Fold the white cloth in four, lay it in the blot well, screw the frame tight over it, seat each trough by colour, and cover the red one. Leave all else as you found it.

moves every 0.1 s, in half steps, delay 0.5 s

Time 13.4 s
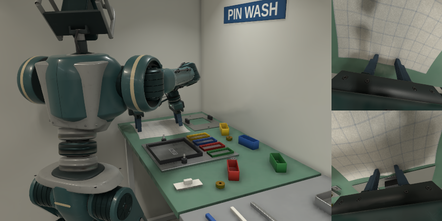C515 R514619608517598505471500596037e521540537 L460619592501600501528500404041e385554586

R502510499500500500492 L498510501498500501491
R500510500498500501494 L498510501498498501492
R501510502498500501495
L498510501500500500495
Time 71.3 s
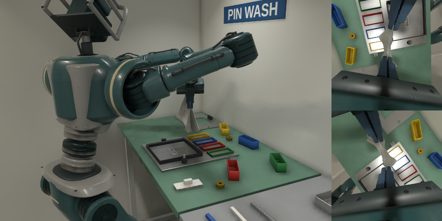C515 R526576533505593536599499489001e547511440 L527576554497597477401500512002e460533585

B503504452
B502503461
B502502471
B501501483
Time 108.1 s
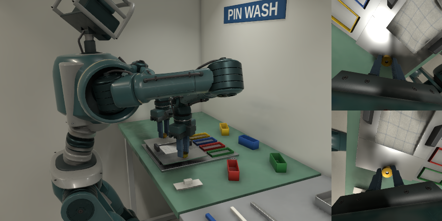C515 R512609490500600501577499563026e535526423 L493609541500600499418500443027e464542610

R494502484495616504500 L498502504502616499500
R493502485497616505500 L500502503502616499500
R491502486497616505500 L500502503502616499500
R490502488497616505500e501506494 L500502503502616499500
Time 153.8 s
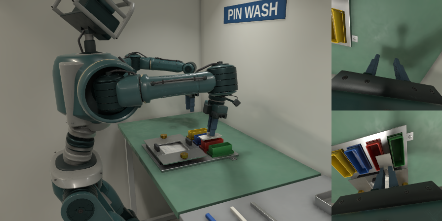C515 R543600519483598495534501406010e537532451 L528597598499600501467498594040e456532615

R502500499497500500500
R500502500492500499500
R499504498487500500500
R499506498484500500500
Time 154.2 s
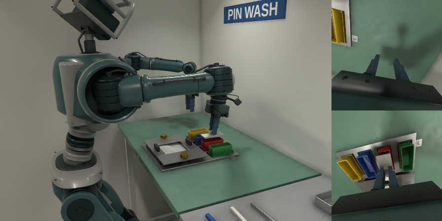C515 R544601523483598495535501406010e536533453 L528597598499600501467498594040e456532615

R499506498484500500500
R498506501487500500500
R498506501493500501500
R500510500
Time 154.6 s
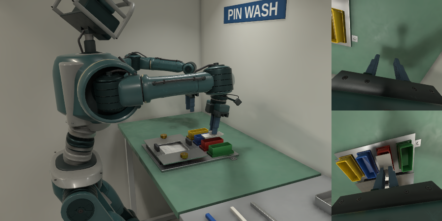C515 R544601523483598491535498406010e536533456 L528597598499600501467498594040e456532615

R502510499
R503506503
R502502506
R501500504
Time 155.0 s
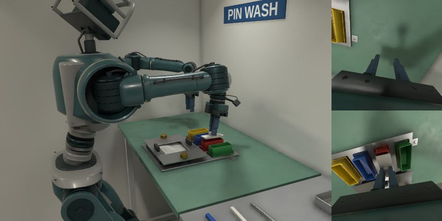C515 R544602523483597481535488407010e534533462 L528597598499600501467498594040e456532615

R501500502503500500500
R500502500508500501500
R500504500513500500500
R500504497516500500500
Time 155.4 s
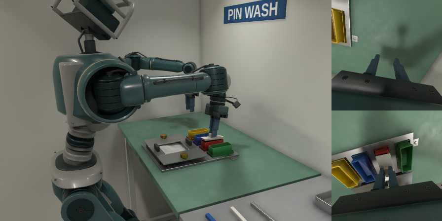C515 R545604523483597481535488407010e534534463 L528597598499600501467498594040e456532615

R500502497516500500500
R499502498513500500500
R499506498
R500510497
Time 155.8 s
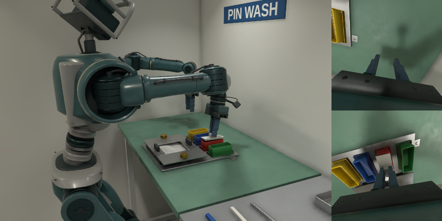C515 R545604523483597483535490407010e535534461 L528597598499600501467498594040e456532615

R499508498500500500500
R500504500
hold
hold
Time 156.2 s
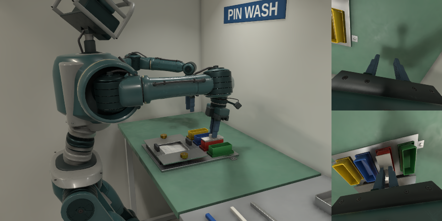C515 R545605523483598494535500406010e536535454 L528597598499600501467498594040e456532615

R500502500500500500517
hold
hold
hold
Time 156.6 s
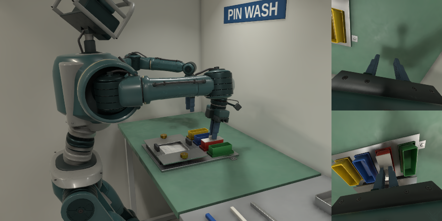C515 R545606523483598495535501406010e536536454 L528597598499600501467498594040e456532615

R500486500
R499462498
R494444484502500496532
R485440460502500490500
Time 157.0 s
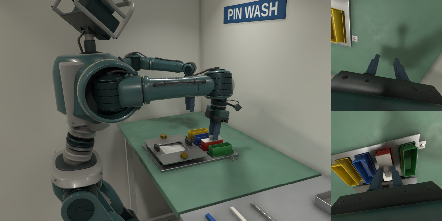C515 R545607523483598495535501406027e536536454 L528597598499600501467498594040e456532615

R480440441504500486500e501446426
R477440434506500482500
R478448438504500483500
R482460450503500487500
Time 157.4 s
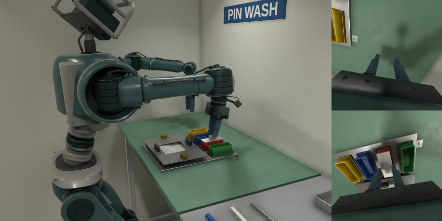C515 R544601522484599495535501406027e536534453 L528597598499600501467498594040e456532615

R489476468502500493500
R494490487
hold
hold
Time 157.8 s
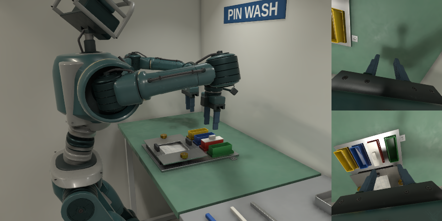C515 R540587508497600499535500406059e536521434 L528597598499600501467498594040e456532615

hold
R500500500
hold
hold
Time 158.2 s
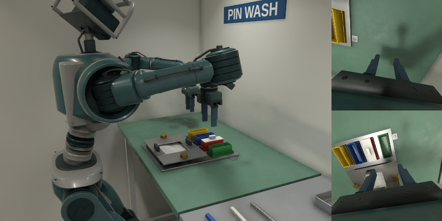C515 R538584504500600501535500406059e535519429 L528597598499600501467498594040e456532615

hold
hold
hold
hold
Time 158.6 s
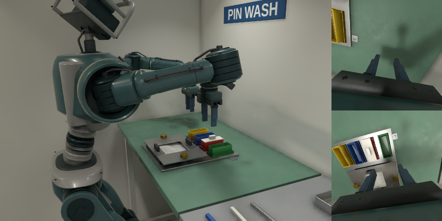C515 R538584504500600500535500406059e535519429 L528597598499600501467498594040e456532615

hold
hold
hold
hold
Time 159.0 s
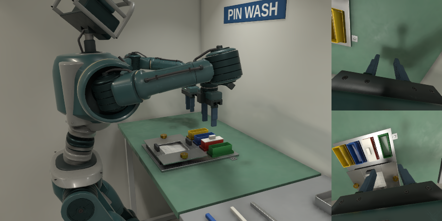C515 R538584504500600500535500406059e535519429 L528597598499600501467498594040e456532615

done
